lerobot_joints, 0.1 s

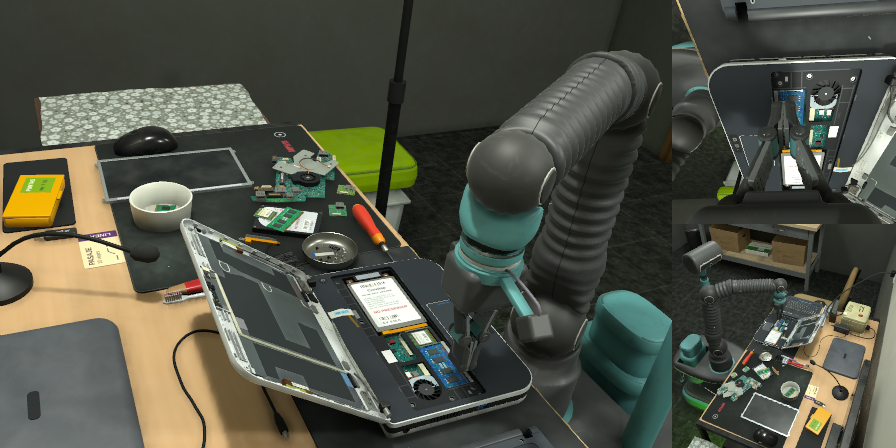R joints -31 -3 95 -1 88 -57, 406 208 54, 0 -2 -100, 100 -3 0, 0. Torso joints 136. Camera 805 661 575, -38 -76 -53, -91 40 8
{"j1.pos": -31.4, "j2.pos": -2.7, "j3.pos": 95.2, "j4.pos": -0.8, "j5.pos": 88.0, "j6.pos": -56.9, "grip.pos": 0, "t1.pos": 135.9}

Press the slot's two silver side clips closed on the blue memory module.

{"j1.pos": -31.9, "j2.pos": -3.5, "j3.pos": 95.4, "j4.pos": -0.8, "j5.pos": 88.7, "j6.pos": -56.4, "grip.pos": 0, "t1.pos": 135.9}
